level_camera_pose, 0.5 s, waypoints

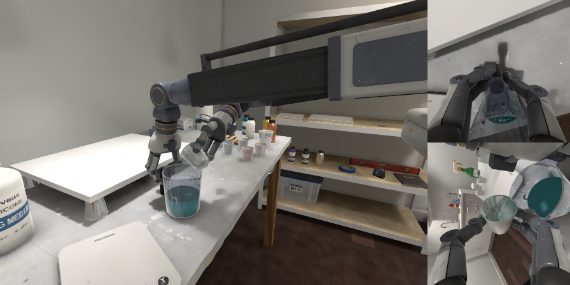R -36 185 527, -47 50 -73, 0 83 56, 38, tips 0 -27 146, 12 30 146, -12 27 146. L -143 282 603, -11 99 13, 77 0 64, 8, tips 0 13 145, 12 -13 146, -12 -13 146. Camera 353, 0 28 96, 100 -1 0
R491546382453550427500583556038t500500500i500500500m500500500 L464570401489599513577500564008t500500500i500500500m500500500

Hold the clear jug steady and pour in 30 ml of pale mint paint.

R492547381439554442481561577024t500508498i500493499m500494499 L464570401489599513577500564000t500492497i500506498m500506498
